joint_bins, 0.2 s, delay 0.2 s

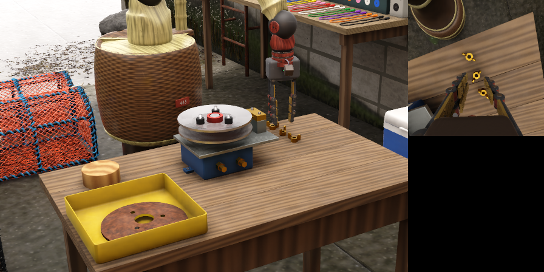R joints -5 32 26 89 0 32 -143, 626 52 63, 1 0 -100, 53 85 0, 40. Torso joints 265. Base. Camera 1846 -1271 727, -71 59 -37, 65 76 -4

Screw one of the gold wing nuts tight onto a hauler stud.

127 130 129 127 126 127 185 65 128 128 128 128
